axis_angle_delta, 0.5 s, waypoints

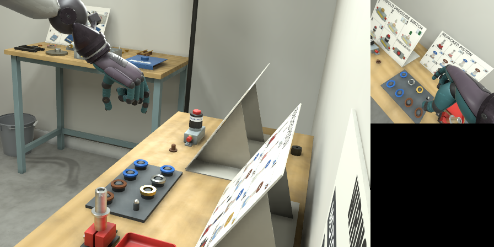R 505 -211 239, 15 13 -98, 69 -73 1, 44, tips 15 6 124, 15 87 125, 6 43 74, -10 40 66, -22 40 59. Base. Camera -58 -939 536, 68 65 -34, 71 -70 8

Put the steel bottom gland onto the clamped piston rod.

position: 3.7 -0.1 -5.2; rotation: 0.10 -0.21 -0.97 35.5; gripper: 4.4; thumb: 0.0 0.0 0.1; index: 0.1 0.0 0.0; middle: 0.0 0.0 0.0; ring: 0.0 0.0 0.0; little: 0.0 0.0 0.0
base: 0.0 0.0 0.0
